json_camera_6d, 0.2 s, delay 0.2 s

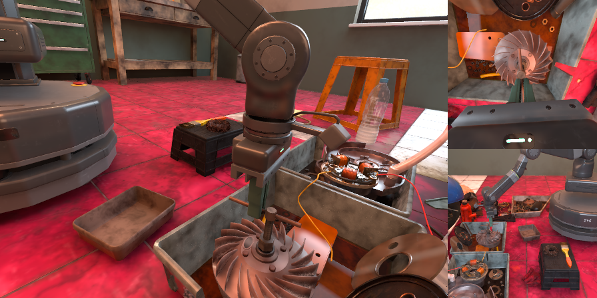R 53 94 367, -5 92 39, -52 31 -80, 6. Camera 378, 5 -92 -39
{"arm": {"position": [0.053, 0.094, 0.367], "rotation": [0.853, 0.246, -0.461, -0.520, 0.310, -0.796], "gripper": 0.006}}

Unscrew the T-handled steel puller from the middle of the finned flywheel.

{"arm": {"position": [0.052, 0.094, 0.368], "rotation": [0.853, 0.242, -0.462, -0.519, 0.304, -0.798], "gripper": 0.046}}
